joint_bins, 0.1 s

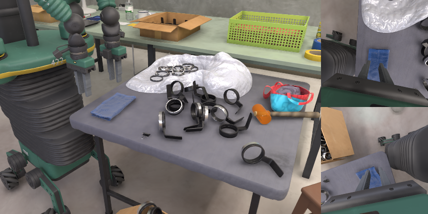R joints 1 31 40 120 -32 39 -34, 371 2 733, 0 0 -100, -100 -8 0, 30. L joints 17 19 23 135 -15 29 -66, 362 172 733, 0 0 -100, 100 8 0, 30. Torso joints 466. Base. Camera 1235 -556 1211, -56 67 -49, 77 64 -1

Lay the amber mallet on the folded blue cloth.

128 128 128 128 128 128 128 69 127 128 128 128 128 128 129 70 128 125 138 117
